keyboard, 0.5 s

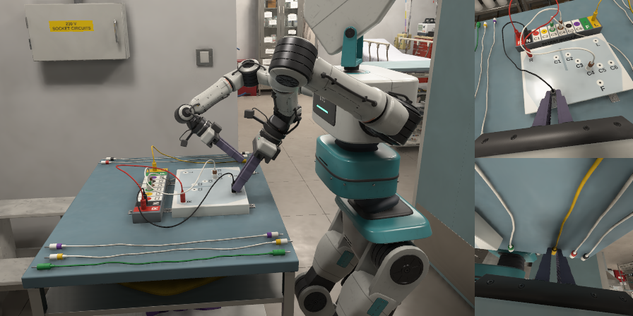R 1 503 1475, 75 66 4, -5 -1 100, 13. L -7 470 1132, -54 84 0, 1 0 100, 13. Base. Camera 523, 0 32 95, 100 2 0

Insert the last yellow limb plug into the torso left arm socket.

R> x13 L> f1 s1 z15
